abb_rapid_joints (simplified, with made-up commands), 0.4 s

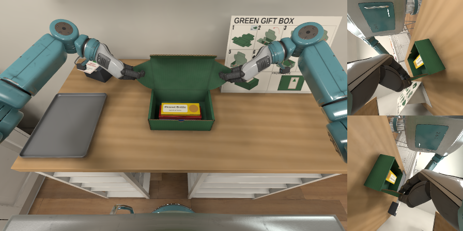R joints 57 34 -30 71 108 -93 -138, 549 -178 167, 49 65 -58, -80 60 0, 0, tips 16 38 123, 24 50 124, 4 56 125. L joints 67 33 -50 67 119 -83 -142, 559 123 166, 46 -68 -57, 83 56 0, 1, tips 15 -39 123, 19 -52 124, 4 -58 124. Torso joints 345. Base. Head 0 54. Camera 128 0 511, 58 0 -81, 0 -100 0
T_ROB_R: MoveAbsJ [57.2,34.1,-29.6,70.8,108.5,-92.5,-138.0], v10, fine, tool0;
T_ROB_R: g_MoveTo 0.0;
T_ROB_R: Set_thumb [15.5,38.4,123.1];
T_ROB_R: Set_index [23.7,49.7,124.4];
T_ROB_R: Set_middle [4.5,55.7,124.6];
T_ROB_L: MoveAbsJ [67.2,33.2,-49.9,66.6,119.3,-83.2,-141.8], v10, fine, tool0;
T_ROB_L: g_MoveTo 1.4;
T_ROB_L: Set_thumb [14.8,-38.6,123.1];
T_ROB_L: Set_index [18.6,-51.9,124.4];
T_ROB_L: Set_middle [4.1,-58.2,124.0];
Set_torso [345.1];
Set_base [0.0,0.0,0.0];
Set_head [0.0,54.4];

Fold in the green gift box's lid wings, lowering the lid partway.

T_ROB_R: MoveAbsJ [52.9,39.3,-30.7,84.8,106.2,-82.5,-123.7], v150, fine, tool0;
T_ROB_R: Set_thumb [20.0,63.0,110.9];
T_ROB_R: Set_index [19.0,33.6,115.3];
T_ROB_R: Set_middle [4.5,47.0,120.4];
T_ROB_L: MoveAbsJ [64.7,38.6,-50.9,80.7,115.2,-73.0,-126.8], v150, fine, tool0;
T_ROB_L: g_MoveTo 0.0;
T_ROB_L: Set_thumb [19.8,-69.6,106.1];
T_ROB_L: Set_index [19.4,-28.5,112.1];
T_ROB_L: Set_middle [4.7,-48.3,119.8];
